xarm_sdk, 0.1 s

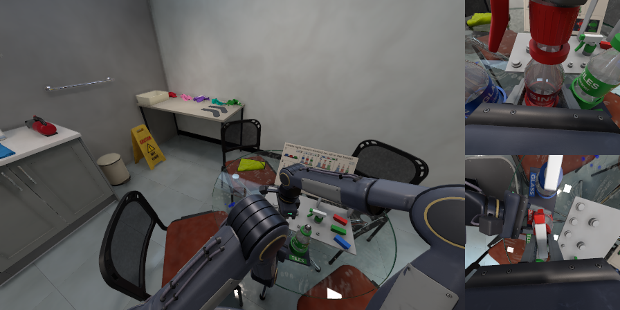R 446 -133 201, 0 0 -100, 100 6 0, 20. L 448 -133 70, 83 -32 -47, -36 -93 -1, 57. Base. Camera 60 10 759, 81 11 -57, 13 -99 0
right.set_servo_cartesian([446.2, -132.8, 200.6, 179.8, -0.2, 93.5])
right.set_gripper_position(153)
left.set_servo_cartesian([448.2, -132.9, 69.6, -179.3, -62.1, -21.7])
left.set_gripper_position(437)
base.move(0.0, 0.0, 0.0)

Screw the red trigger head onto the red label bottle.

right.set_servo_cartesian([446.1, -132.7, 199.8, 179.9, -0.2, 64.5])
right.set_gripper_position(0)
left.set_servo_cartesian([448.5, -132.9, 69.9, -179.5, -62.0, -21.5])
left.set_gripper_position(394)
